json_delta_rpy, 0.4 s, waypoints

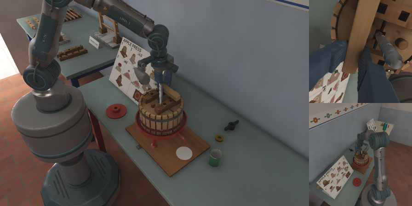R 452 -337 268, 6 2 -100, -100 -7 -6, 24. Base. Camera -22 -1012 904, 41 63 -66, 83 -56 -2

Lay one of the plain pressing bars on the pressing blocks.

{"arm": {"position": {"x": -1.9, "y": 0.3, "z": -7.1}, "rotation": {"roll": -0.2, "pitch": 2.5, "yaw": 0.0}, "grip": 0.00}}
